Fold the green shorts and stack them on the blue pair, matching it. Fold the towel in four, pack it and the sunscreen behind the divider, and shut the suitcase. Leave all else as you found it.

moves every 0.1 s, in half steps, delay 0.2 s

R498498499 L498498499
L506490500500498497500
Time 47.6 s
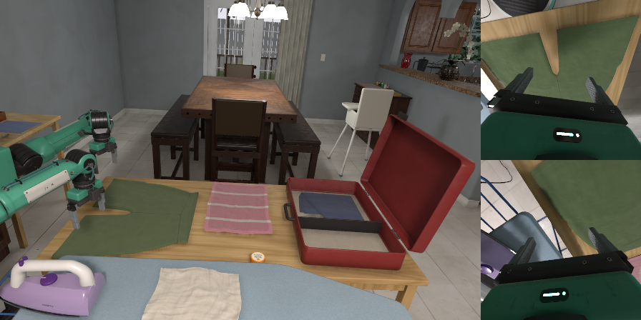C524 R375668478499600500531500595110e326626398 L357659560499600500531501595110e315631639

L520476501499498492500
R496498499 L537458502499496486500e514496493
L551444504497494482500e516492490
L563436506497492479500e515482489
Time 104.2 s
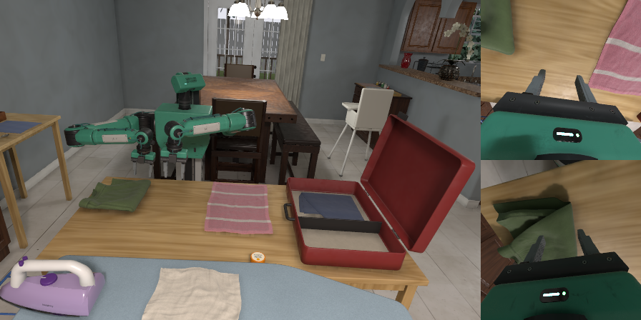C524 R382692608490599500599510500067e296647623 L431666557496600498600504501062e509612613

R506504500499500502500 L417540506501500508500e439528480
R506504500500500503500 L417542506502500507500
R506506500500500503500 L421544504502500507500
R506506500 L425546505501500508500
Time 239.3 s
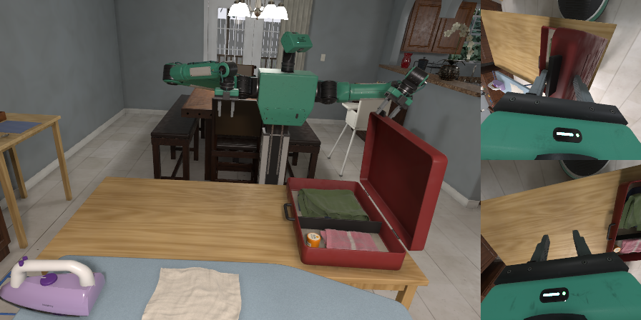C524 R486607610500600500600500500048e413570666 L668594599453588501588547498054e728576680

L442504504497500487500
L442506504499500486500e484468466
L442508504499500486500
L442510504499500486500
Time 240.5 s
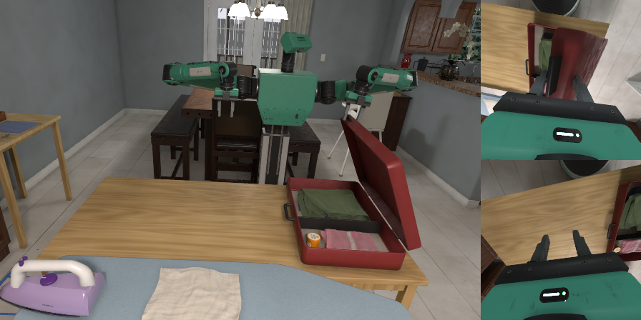C524 R486607610500600500600500500048e413570666 L633601600489599500599511498053e714557654

L452524504499500486500
L452526504500500487500
L453528503499500486500
L455528504499500486500
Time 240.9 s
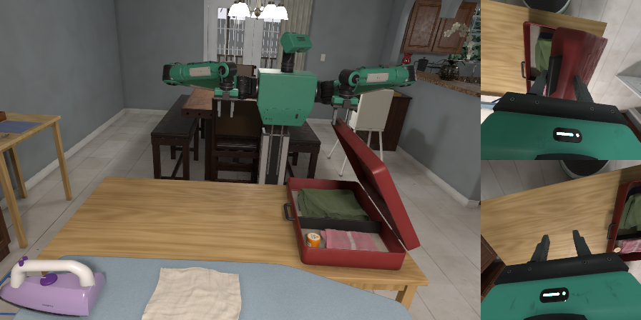C524 R486607610500600500600500500048e413570666 L621607600502600500600498498053e703550642

L455530504499500486500e436480452
L456532502500500487500
L458534504499500486500
L461534503499500486500
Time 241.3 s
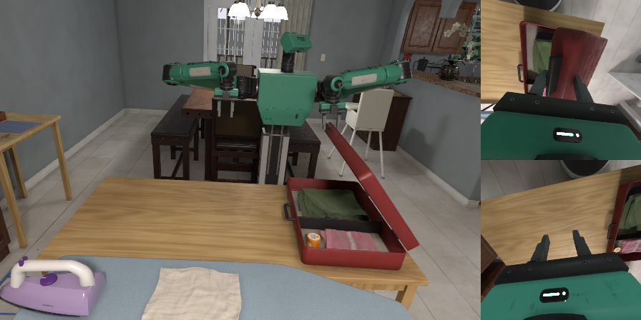C524 R486607610500600500600500500048e413570666 L611613600514599500599486498053e690546631

L461538503499500486500
L462538502499500486500
L463540503499502486500
L466540503499502486500e425504465
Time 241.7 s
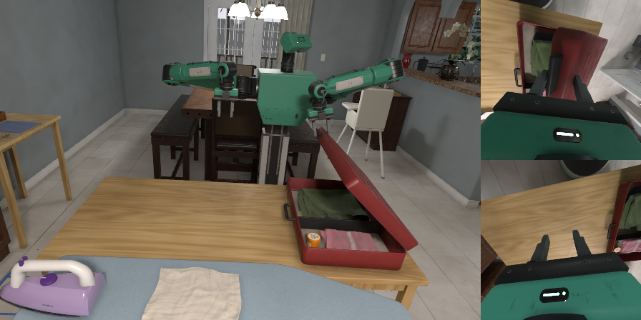C524 R486607610500600500600500500048e413570666 L602621600526597500597474499053e675544621

L467542501499500486497
L469544503499500486500
L472544502499500486500
L472546502499500486500
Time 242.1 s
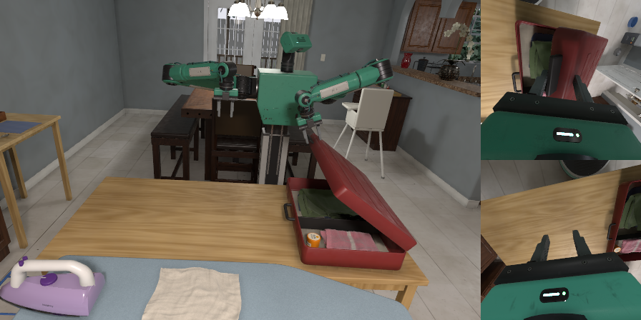C524 R486607610500600500600500500048e413570666 L594630601538593499593462498053e659545614

L473546501499500486500
L476548501499500486500
L477548502499502486500
L479550500499502486500
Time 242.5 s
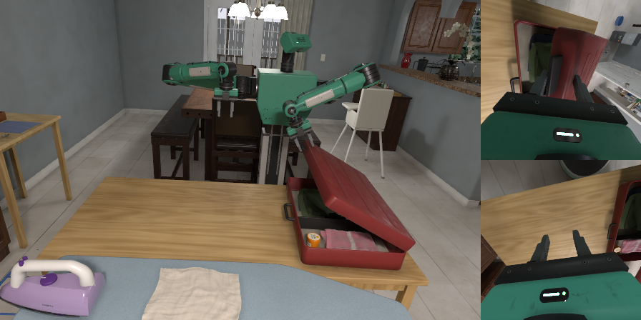C524 R486607610500600500600500500048e413570666 L587640601549587499587451499052e643550608

L482552500499500486500e429538488
L484550500499500486500
L487548500499500489500
L489546501499500489500
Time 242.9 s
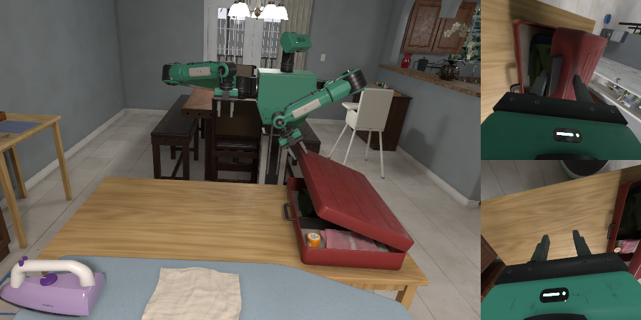C524 R486607610500600500600500500048e413570666 L581651601560580499580440499052e627558604

L492542501499500489500
L493540499499500492500
L496536499499500492500
L498532499500502494500
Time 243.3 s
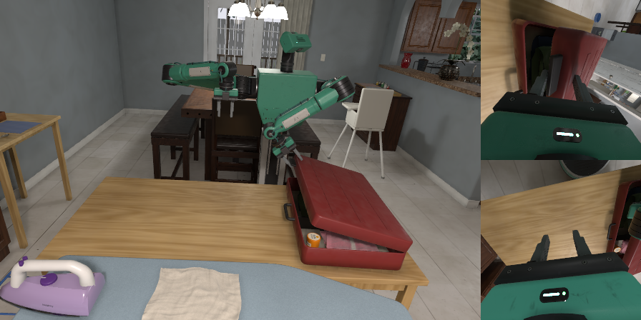C524 R486607610500600500600500500048e413570665 L577661601569573499573431499052e615566603

L500528500500502494500
L501524498500500494500
L503520500501500496500
L504516498500500497500e483518501
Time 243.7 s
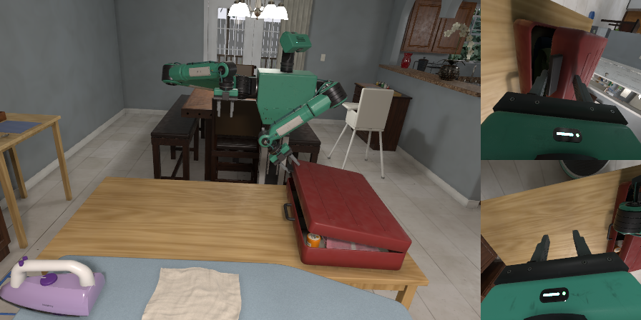C524 R486607610500600500600500500048e413570665 L575668601574568498568426499052e608573603

L504510498e487506503
Le494502500
hold
hold
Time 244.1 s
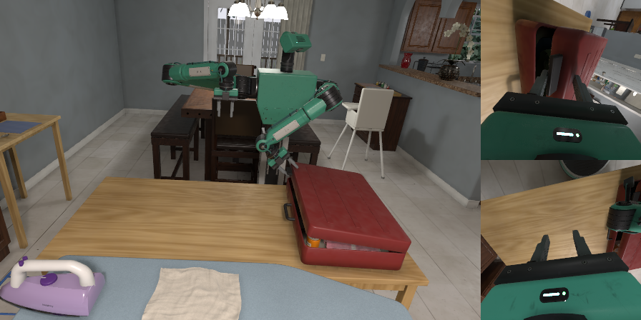C524 R486607610500600500600500500048e413570665 L574672601576565498565424499052e604576604

L508498499
L511502499
L514504499500500500500
L517508499
L518508497
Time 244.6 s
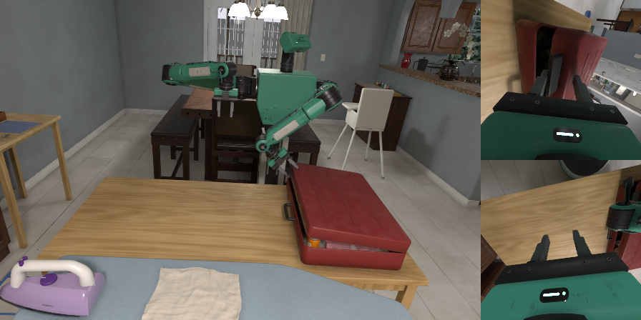C524 R485607610500600500600500500048e413570665 L574672601576564498564423499052e604576604

L515508497500500500500
L513508497e509522495
L507510498500500500500e511534493
L507510498500500500500e509532495
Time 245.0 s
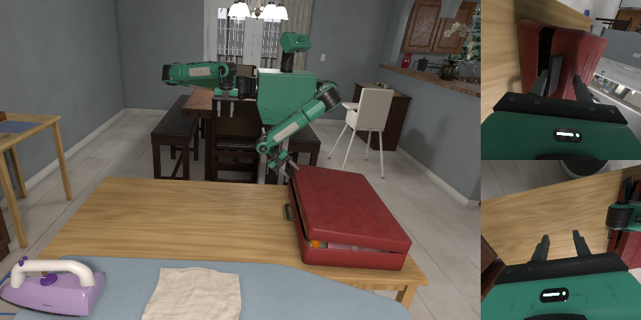C524 R486607610500600500600500500048e413570665 L576674601578563498563422499053e604578603

L507510498500500500500e505526497
L507510498500498500500e501518498
L507508498500498500500
L507510498500500500500
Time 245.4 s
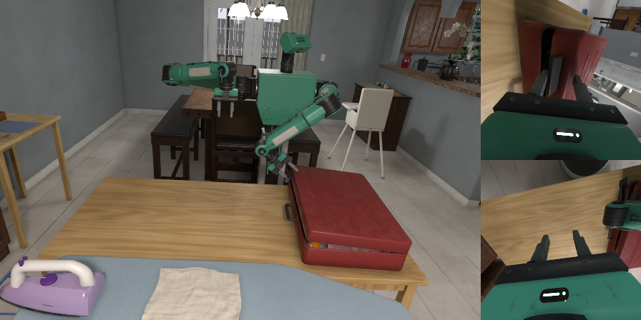C524 R486607610500600500600500500048e413570665 L575677601579561498561421499052e605584603

L507510498500500500500
L507510498500500500500
L507508498500500500500
L507506498500500500500
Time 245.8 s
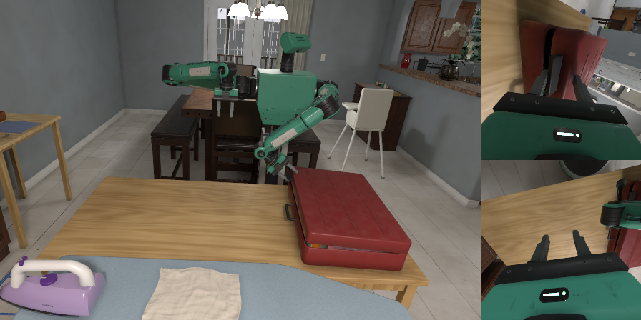C524 R486607610500600500600500500048e413570665 L575679601580559498559419499052e603586603

L507506498500500500500
L507506498500500500500
L507508498500500500500
L507508498500500500500
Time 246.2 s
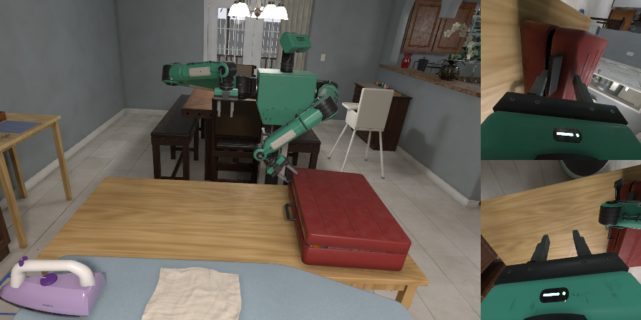C524 R486607610500600500600500500048e413570665 L575680601581558498558419499052e602588604

L508506499500500500500
L508506499
L508506499500500500500
L508506499
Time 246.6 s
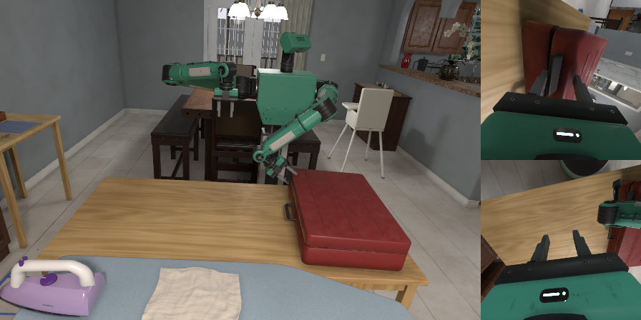C524 R486607610500600500600500500048e413570665 L575682601582557498557418499052e601590604

L508504499500500500500
L507506498
L507506498
L507506498500500500500
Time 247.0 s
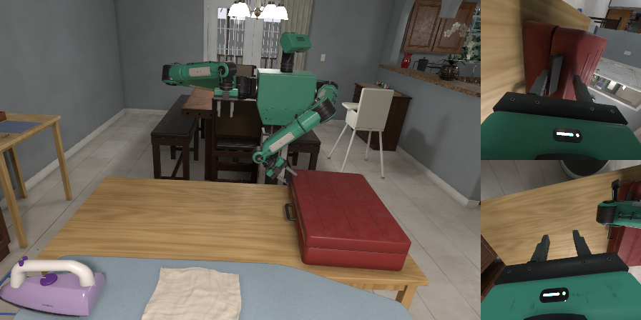C524 R486607610500600500600500500048e413570665 L575683601583556498556417499052e600591604

L507508498
L502498501500500503500
hold
hold
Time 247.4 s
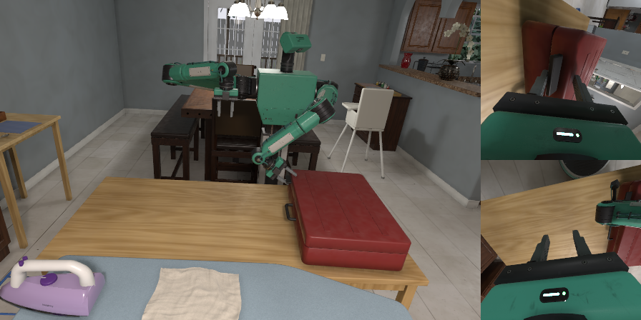C524 R486607610500600500600500500048e413570665 L575683601584554498554416499052e599592604

hold
hold
hold
L502498501500500503516
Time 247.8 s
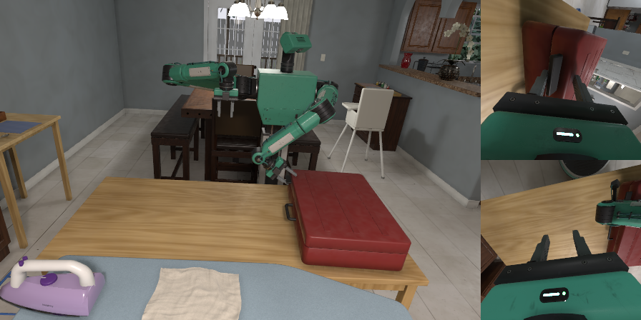C524 R486607610500600500600500500048e413570665 L575683601584555498555416499052e599592604

hold
hold
hold
hold
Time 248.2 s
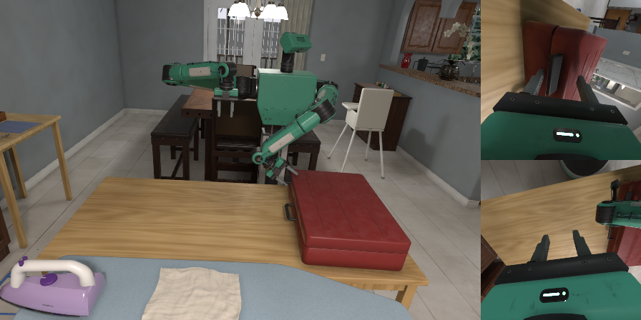C524 R486607610500600500600500500048e413570665 L575683601583555498555417499068e599592604

L499498502
L490494502500500500504
L477486502
L467478501500500500505
L461468503
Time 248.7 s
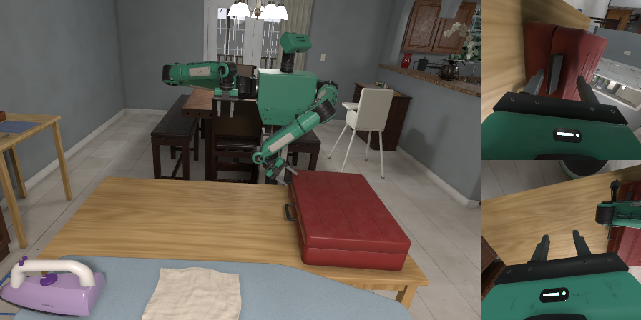C524 R486607610500600500600500500048e413570665 L574683601583556499556417499071e599591604

L458458509499500504500
Re501498498 L465450517500500513500e496462502
L472442524500500518503e514452496
L481438529500498521500e524448494
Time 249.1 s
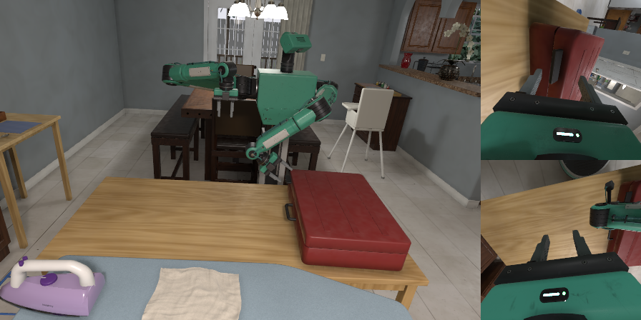C524 R485607610500600500600500500048e413570666 L564675602582558498558418499076e595587606

L490438531500498521500
L497438529500498521500
L502438528502498520500
L507440529502498520500
